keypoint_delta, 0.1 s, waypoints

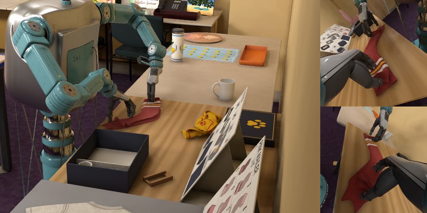R -148 827 1905, 0 100 0, 80 0 61, 82, tips 15 -2 125, 21 96 125, 4 96 125. L -20 829 2145, 0 100 0, 6 0 100, 40, tips 15 -20 124, 21 -74 125, 4 -74 125. Base. Camera 865, 1 38 93, 100 -2 0

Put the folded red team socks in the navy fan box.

R515460513503499502496499497t500500500i500500500m500500500 L509457498501500504500500495t500500500i500500500m500500500 B500501500
